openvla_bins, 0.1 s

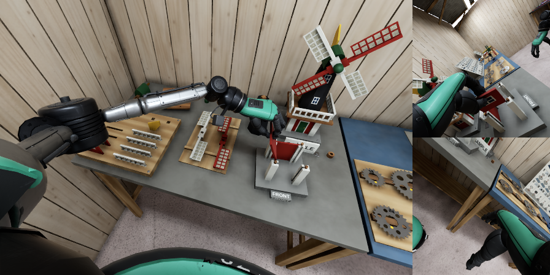R 464 507 430, 0 64 77, 29 -73 61, 96, tips 15 -12 123, 21 106 124, 4 106 125, -13 107 122, -28 104 102. L 199 -10 559, 45 64 62, -86 13 49, 1, tips 15 -40 124, 23 -56 125, 7 -56 125, -11 -43 56, -22 -42 51. Base. Head 17 49. Camera 1455, 0 -65 -76

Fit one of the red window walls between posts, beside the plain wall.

128 128 128 128 128 128 255 128 128 128 128 128 128 128 128 128 128 128 128 128 128 128 128 129 129 128 128 128 0 128 128 128 128 128 128 128 128 128 128 128 128 128 128 128 128 128 128 128 128
